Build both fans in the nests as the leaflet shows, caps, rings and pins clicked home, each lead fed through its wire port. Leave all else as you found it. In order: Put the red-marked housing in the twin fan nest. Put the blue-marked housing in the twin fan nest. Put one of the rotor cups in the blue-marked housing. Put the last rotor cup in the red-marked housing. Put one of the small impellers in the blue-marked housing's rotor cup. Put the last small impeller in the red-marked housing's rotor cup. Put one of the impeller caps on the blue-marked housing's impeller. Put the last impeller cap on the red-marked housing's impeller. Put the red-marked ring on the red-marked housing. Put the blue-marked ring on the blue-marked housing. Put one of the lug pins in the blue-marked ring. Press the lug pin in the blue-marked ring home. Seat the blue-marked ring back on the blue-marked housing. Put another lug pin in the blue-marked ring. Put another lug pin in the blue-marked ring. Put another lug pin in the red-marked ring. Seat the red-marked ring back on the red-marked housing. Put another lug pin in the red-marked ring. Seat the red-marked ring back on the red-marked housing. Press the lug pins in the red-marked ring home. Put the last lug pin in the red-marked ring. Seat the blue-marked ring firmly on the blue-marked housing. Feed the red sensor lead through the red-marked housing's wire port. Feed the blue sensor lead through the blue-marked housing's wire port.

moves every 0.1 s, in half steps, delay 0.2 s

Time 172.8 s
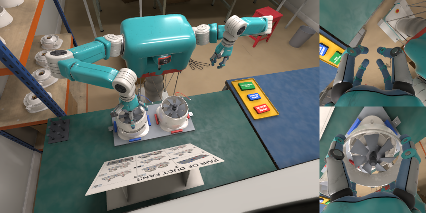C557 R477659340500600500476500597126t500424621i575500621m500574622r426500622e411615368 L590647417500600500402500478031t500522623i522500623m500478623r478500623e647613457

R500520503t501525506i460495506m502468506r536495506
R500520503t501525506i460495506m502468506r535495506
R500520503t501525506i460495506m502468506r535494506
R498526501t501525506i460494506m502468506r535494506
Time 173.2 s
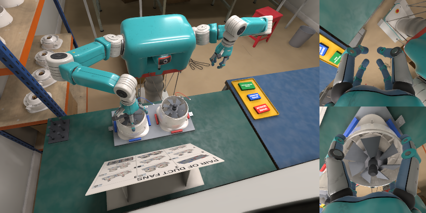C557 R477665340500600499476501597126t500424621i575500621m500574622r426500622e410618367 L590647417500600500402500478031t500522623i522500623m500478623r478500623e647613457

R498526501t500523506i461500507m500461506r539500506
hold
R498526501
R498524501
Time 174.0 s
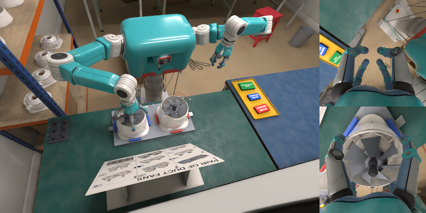C557 R477666340499600500476500597126t500424621i575500621m500573622r426500622e410618367 L590648417500600500402500478031t500522623i522500623m500478623r478500623e647613457

R500496503
R500504503
R500504503
hold
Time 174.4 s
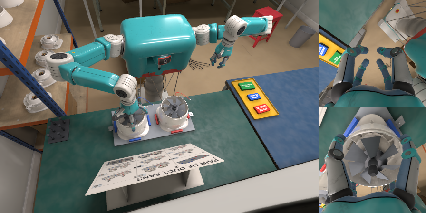C557 R476666340500600500476500597126t500424621i575500621m500573622r426500622e410618367 L590647417500600500402500478031t500522623i522500623m500478623r478500623e647613457

hold
Rt500513504i479500506m500479505r521500505
R501500502t500501501i498500501m500498501r502500501
R501498502t500499500i501500500m500501500r499500500
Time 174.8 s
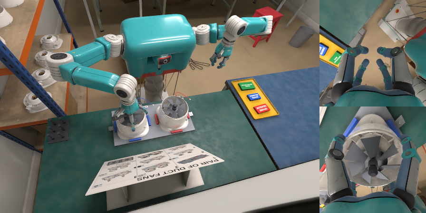C557 R476666340500600499476500597126t500424621i575500621m500573622r426500622e410618367 L590647417500600500402500478031t500522623i522500623m500478623r478500623e647613457

R500496500t500498500i502500500m500502500r498500500
R498494501t500497499i503500499m500503499r497500499
R500488503t500495497i504500497m500505497r495500497
R500472503t500491493i509500494m500510493r490500493e499484506
R500454500t500494495i506500495m500508494r492500494
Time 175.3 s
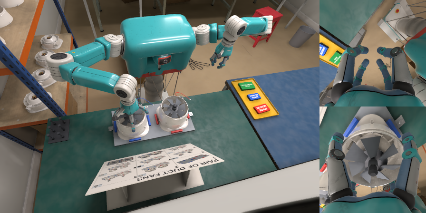C557 R476665340500600500476500597126t500420619i580500619m500578620r422500620e410618367 L590647417500600500402500478031t500522623i522500623m500478623r478500623e647613457

R500446500t500498498i504500498m500505497r495500497
R500452503m500501499r499500499
R498470501i499500500
hold
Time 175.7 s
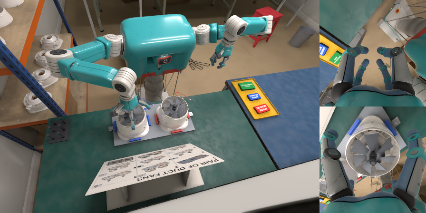C557 R477656340500600500476500597126t500414615i586500615m500586615r414500615e411614368 L590647417500600500402500478031t500522623i522500623m500478623r478500623e647612457

Ri499500500
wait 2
Rt500502502i502500499m500498502r498500500
Rt500506504i503500499m500494504r497500499
Rt500510507i506500497m500490507r494500497
Rt500511506i509500495m500489506r492500495
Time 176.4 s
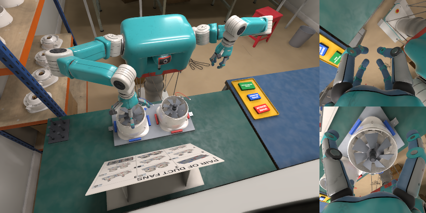C557 R476654340500600500476500597126t500415615i585500615m500585615r414500615e411613368 L590647417500600500402500478031t500522623i522500623m500478623r478500623e647612457

Rm500492505
Rt500504502i505500496r496500496
hold
Ri501500499
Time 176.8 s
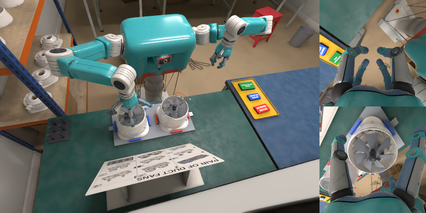C557 R476654340500600500476500597126t500425622i593500611m500576621r406500611e411613368 L590647417500600500402500478031t500522623i522500623m500478623r478500623e647612457

R497496503t500504500m500495500
R482498500497504497500t500512500m500488500
R460502499496510495500m500489500
R433504500496516493500t500510499m500490499
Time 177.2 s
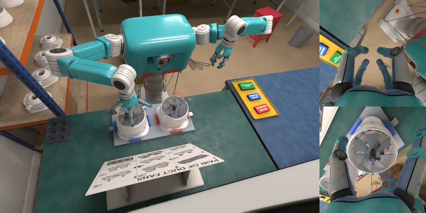C557 R476654340500600500476500597126t500429623i596500608m500572623r407500612e411613369 L590647417500600500402500478031t500522623i522500623m500478623r478500623e647612457

R412506500496520488500t500507499m500490499
R399508500494522487500t500505500m500489500
R395508498494522487500t500505500m500488500
R395510498494524487500t500506500m500488500
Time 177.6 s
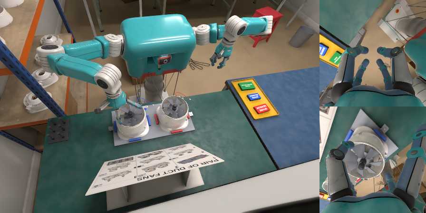C557 R463655339506600496488504599102t500442623i596500608m500558623r407500612e397615376 L590648417500600500402500478031t500522623i522500623m500478623r478500623e647613457

R393510499494524487500t500507500m500488500
R393510499497524487500t500508500m500488500
R394510496499524486500t500508500m500488500
R394510496497522484500t500508500m500488500
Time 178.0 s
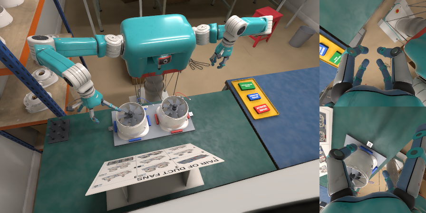C557 R439658339515598490506509599081t500449623i596500608m500544623r407500612e380617394 L590647417500600500402500478031t500522623i522500623m500478623r478500623e647613457

R393510499497522484500t500508500m500488500
R393512499497524484500t500512500m500488500
R394514496499524486500t500512500m500488500
R394516496500522484500t500512500m500494500e489504537
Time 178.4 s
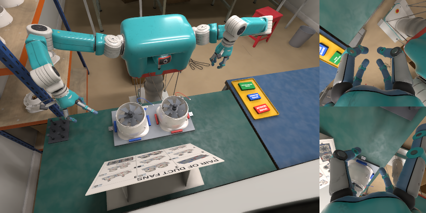C557 R416661338525596485525509596058t500459623i596500608m500530623r407500612e372617412 L590647417500600500402500478031t500522623i522500623m500478623r478500623e647613457

R397518497500522484500t500512500m500495500e492508528
R402520497500522484500t500507500m500498499
R411522498500520484500t500505498i498500502m500489496r497500497
R438520499501514489500t500503500i500500501m500499500r496500497
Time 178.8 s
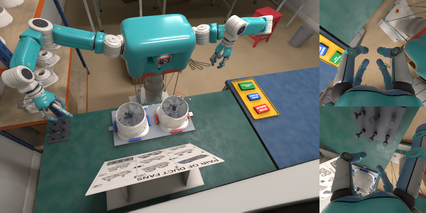C557 R392665338534592479542505590034t500474623i596500608m500521623r407500612e370617421 L590647417500600500402500478031t500522623i522500623m500478623r478500623e647612457

R462520500501508494500t500505498i499500501m500493497r497500497
R482512500500504497500t500513495i497500502m500485492r499500499
Rt500500501i501500499m500501500r497500497
Rt500505498i500500499m500494497r498500498
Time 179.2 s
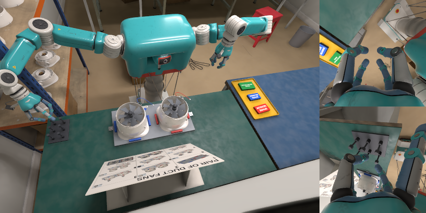C557 R378670337539589475552500585023t500480622i596500609m500515622r407500611e370618422 L590647417500600500402500478031t500522623i522500623m500478623r478500623e647612457

Rt500495503i503500497m500511505r497500497
Ri503500497m500509504
Ri502500498
hold
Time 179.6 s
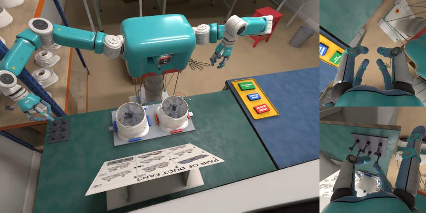C557 R377670337540588475553500585011t500485621i592500612m500510619r408500613e370618421 L590647417500600500402500478031t500522623i522500623m500478623r478500623e647612457

Ri502500498
Ri502500498
hold
R501500502
R503512500i504500497
R503524500499500498500
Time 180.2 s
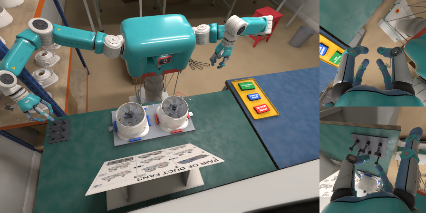C557 R377671337540588475553500585024t500481623i590500614m500519623r409500613e370618421 L590647417500600500402500478031t500522623i522500623m500478623r478500623e647612457

R503528500
R501526502i503500497
R501514502i503500497
Ri503500497
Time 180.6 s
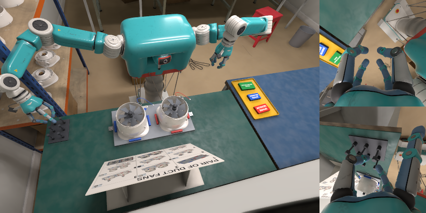C557 R378675337540588475553500585024t500481623i593500611m500519623r409500613e370618421 L590647417500600500402500478031t500522623i522500623m500478623r478500623e647613457

R498498501
hold
hold
hold
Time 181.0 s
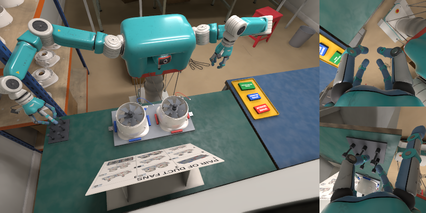C557 R378677337540588475553500585024t500481623i593500611m500519623r409500613e370618421 L590647417500600500402500478031t500522623i522500623m500478623r478500623e647612457

hold
Rt500504500m500495500r495500496
hold
Rt500504500m500495500
Rt500504500m500495500
Rt500504500m500495500
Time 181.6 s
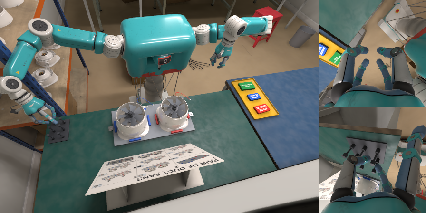C557 R378677337540588475553500585017t500485623i593500611m500515623r405500610e370618421 L590647417500600500402500478031t500522623i522500623m500478623r478500623e647612457

Rt500504500m500495500
Rt500504500m500494500
Rt500502499m500496498
Rt500505497i501500499m500491495r501500501
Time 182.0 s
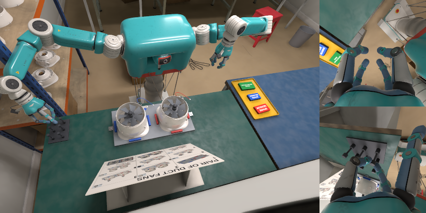C557 R378677337540588475553500585010t500488623i593500611m500511624r404500609e370618421 L590647417500600500402500478031t500522623i522500623m500478623r478500623e647612457

Rt500508495i498500502m500487491r504500504
R500490500t500509495i495500504m500487492r507500506
R500478500t500510495i495500504m500487493
R498466501i495500504m500487493r506500504
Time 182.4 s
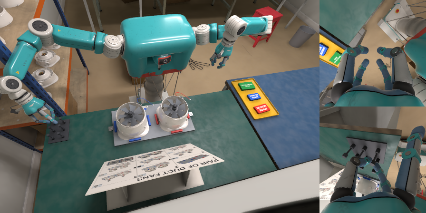C557 R378677337540588475553500585007t500489623i592500613m500509623r406500611e370618421 L590647417500600500402500478031t500522623i522500623m500478623r478500623e647613457

R500456503i496500503r505500504
R501446502m500485492r504500503
R500438500t500510495i498500501r505500503
R514440504r503500502
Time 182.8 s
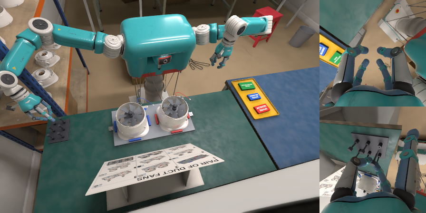C557 R378670337540588475553500585007t500490623i587500616m500510623r413500616e370617422 L590647417500600500402500478031t500522623i522500623m500478623r478500623e647612457

R539450510
R565462514i497500502r502500501e497502515
R586472517i496500502r501500501e495506517
R602478520
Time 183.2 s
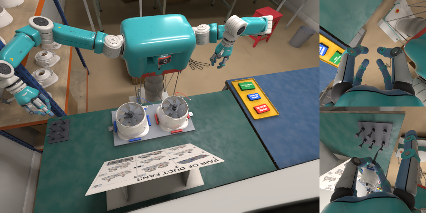C557 R384658338540588475553500585007t500490623i585500617m500509623r416500618e370616423 L590647417500600500402500478031t500522623i522500623m500478623r478500623e647612457

R606484522500498500500
R605490521t500510494i497500501r499500499
R605492521i496500502
R607494521502498499500
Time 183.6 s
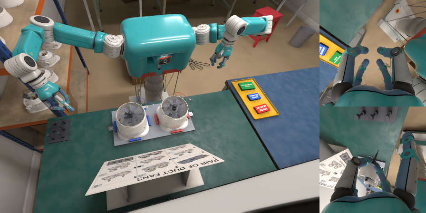C557 R406654342540588475552500585007t500490623i580500620m500509623r417500619e369617426 L590647417500600500402500478031t500522623i522500623m500478623r478500623e647612457

R607496521
R605500521
R605502521
R603504519500498500500
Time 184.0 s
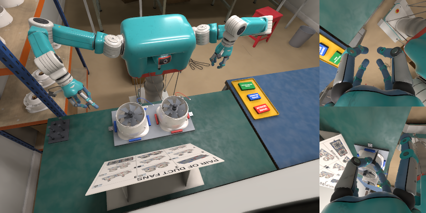C557 R430653346540588476552500586006t500490623i577500621m500510623r420500621e370616421 L590647417500600500402500478031t500522623i522500623m500478623r478500623e647612457

R601508516
R584512511
R556514506
R531512503
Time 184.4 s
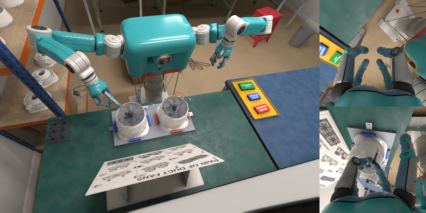C557 R453655350540589476551500586006t500490623i577500622m500510623r420500621e374616408 L590647417500600500402500478031t500522623i522500623m500478623r478500623e647612457

R513504503
hold
hold
R489500499501498494500
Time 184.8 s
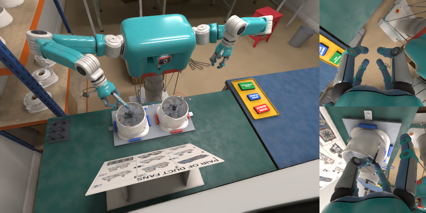C557 R459658350540589476551500586006t500490623i577500622m500510623r420500621e377617401 L590647417500600500402500478031t500522623i522500623m500478623r478500623e647612457

R482504497502500490500
R487506497
R500506500
R508506501
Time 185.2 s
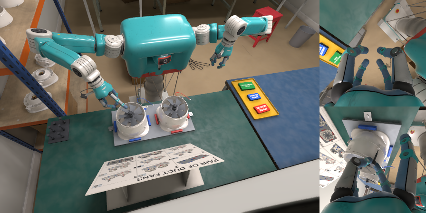C557 R457659349544587477551497586006t500490623i577500622m500510623r420500621e375617404 L590647417500600500402500478031t500522623i522500623m500478623r478500623e647612457

R510506502
R510508502
R510508502
R504506502
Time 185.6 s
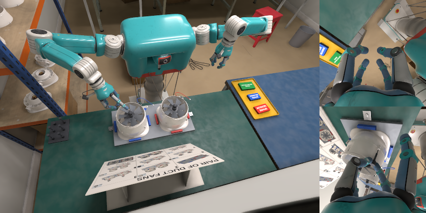C557 R458660349544587477551497586006t500490623i577500622m500510623r420500621e375617403 L590647417500600500402500478031t500522623i522500623m500478623r478500623e647612457

R498502501
hold
hold
hold
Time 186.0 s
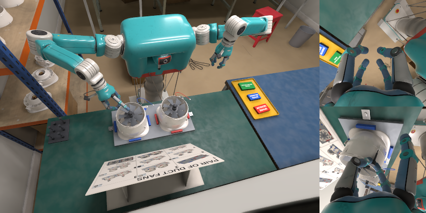C557 R459662349544587477551497586006t500490622i577500622m500510623r420500621e376618402 L590647417500600500402500478031t500522623i522500623m500478623r478500623e647612457

R498508501
R498516501
R497514503
hold
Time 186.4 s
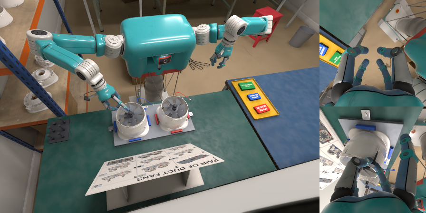C557 R459663349544587477551497586006t500490622i577500622m500510623r420500621e376618402 L590647417500600500402500478031t500522623i522500623m500478623r478500623e647612457

hold
hold
R500502500t500504498i499500500m500492496r498500499
R500500500t500499500i501500500m500499500r499500500
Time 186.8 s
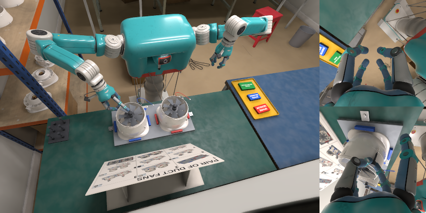C557 R459664349544587477551497586006t500490622i577500622m500510623r420500621e375618402 L590647417500600500402500478031t500522623i522500623m500478623r478500623e647612457

R500498500t500499500i501500500m500501500
R498494501t500498500m500503500
R498482501t500497500i499500500m500504500
R499468498t500494500i505500497m500507499r496500497
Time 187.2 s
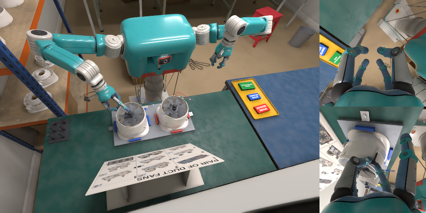C557 R459664349544587477551497586009t500488623i577500621m500511624r420500620e376618402 L590648417500600500402500478031t500522623i522500623m500478623r478500623e647612457

R498470494t500495500i510500494r491500494
R495480491i511500493m500504500r491500494
R493490488i511500493r491500493
R490498488i510500492r494500495
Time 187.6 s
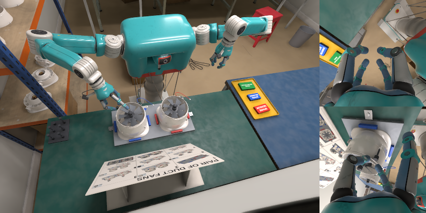C557 R458659348544587477551497586021t500483623i583500618m500517623r414500617e376617402 L590647417500600500402500478031t500522623i522500623m500478623r478500623e647612457

R494506492i508500494r494500495
R497510497i504500496r495500496
R498512501r496500497
R498512501i503500497
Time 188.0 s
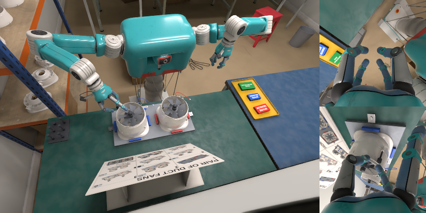C557 R457659346544587477551497586023t500482623i593500612m500518623r408500612e376618402 L590647417500600500402500478031t500522623i522500623m500478623r478500623e647612457

R498514501i502500498
R498516501i502500498
R498518501
R498520501i502500498m500506504
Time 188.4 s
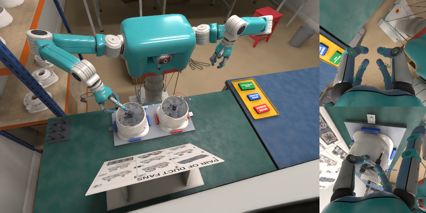C557 R457661346544587476551497586018t500482623i593500612m500514621r404500608e376618402 L590647417500600500402500478031t500522623i522500623m500478623r478500623e647612457

Ri504500496m500508505
Rm500510506
Rm500512507
Rm500514508
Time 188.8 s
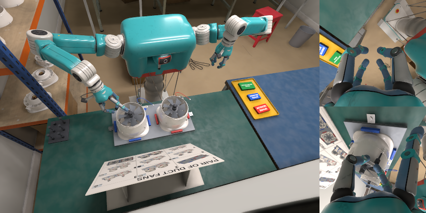C557 R457661346545586476551497586015t500482623i592500612m500511619r404500609e376618402 L590648417500600500402500478031t500522623i522500623m500478623r478500623e647612457

Rm500516508
Rm500517509
Rm500519509
Rm500520509
Rm500521509
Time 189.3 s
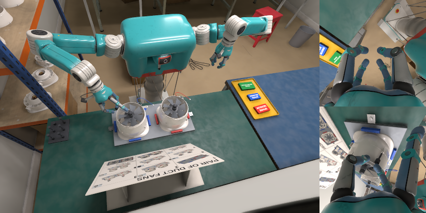C557 R457661346545586476551497586016t500482623i592500612m500511620r404500609e376618402 L590647417500600500402500478031t500522623i522500623m500478623r478500623e647612457

Rm500523509
Rm500524508
R498522504m500524507
R500520503
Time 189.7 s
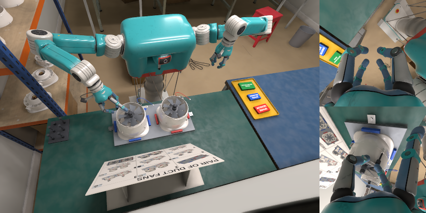C557 R457661346544586476551497586020t500482623i592500612m500516623r404500609e376618402 L590648417500600500402500478031t500522623i522500623m500478623r478500623e647612457

hold
hold
hold
Rm500517505
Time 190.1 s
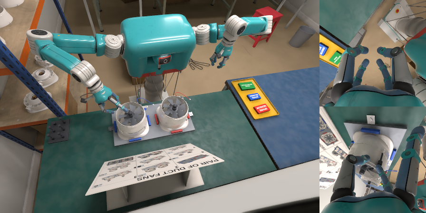C557 R457662346545586476551497586023t500482623i592500612m500519624r404500609e376618402 L590647417500600500402500478031t500522623i522500623m500478623r478500623e647612457

hold
hold
R500504503
R501490504501498504500m500516505
R509490511498496504500
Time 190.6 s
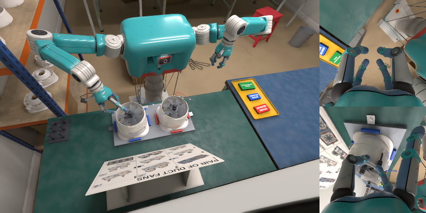C557 R457662346545586477551497586024t500482623i592500612m500520624r404500609e375618402 L590647417500600500402500478031t500522623i522500623m500478623r478500623e647612457

R511494517497494505500m500498499
R510506518498492504500m500487496
R506516513498494504500m500486495
R504518507m500490496
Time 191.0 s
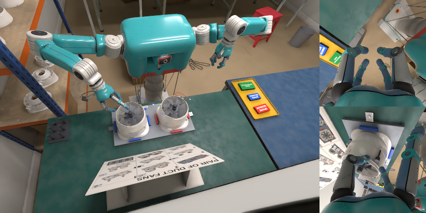C557 R458661348543588478548499588035t500482623i592500612m500531628r404500609e376618401 L590647417500600500402500478031t500522623i522500623m500478623r478500623e647612457

R503514503m500495498
hold
R498500501
Rm500499500
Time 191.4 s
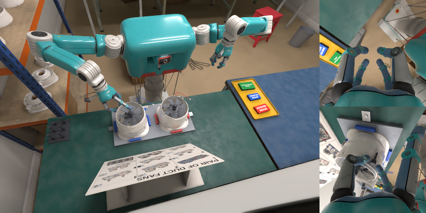C557 R459665349542588478547500588023t500482623i592500612m500519623r404500609e376618401 L590647417500600500402500478031t500522623i522500623m500478623r478500623e647612457

hold
Rt500503501m500496500
Rt500504501m500495500
Rt500504500m500495500
Rt500506500m500495500
Rt500506500m500495500
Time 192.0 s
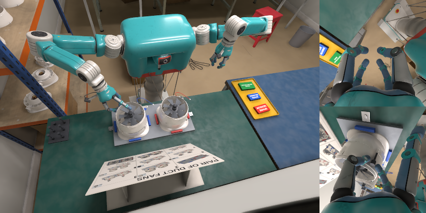C557 R459665349542588478547500589018t500484624i592500612m500516623r404500609e376618401 L590647417500600500402500478031t500522623i522500623m500478623r478500623e647612457

Rt500505500m500494500
Rt500502499m500498499
Rt500505497i503500497m500492496r501500501
Rt500509494i501500500m500487492r504500503
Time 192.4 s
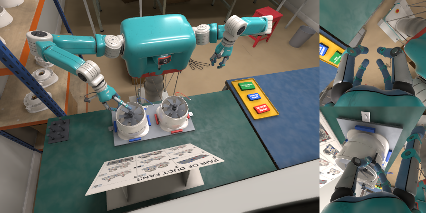C557 R459665349542588478547500588010t500489624i592500612m500512624r404500609e376618401 L590647417500600500402500478031t500522623i522500623m500478623r478500623e647612457

Rt500506496i497500502m500491495r506500505
Rt500505497i497500502m500493496
R501494502i496500503r505500504
R500490500t500505498i495500504r505500504
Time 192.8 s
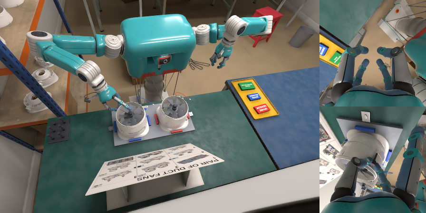C557 R459665349542588478547500588007t500490623i592500613m500511623r407500611e376618401 L590647417500600500402500478031t500522623i522500623m500478623r478500623e647612457

Ri495500503
Ri498500501r502500501
R500500503m500492496r499500499
R500504503t500507496i497500501m500491495r499500500
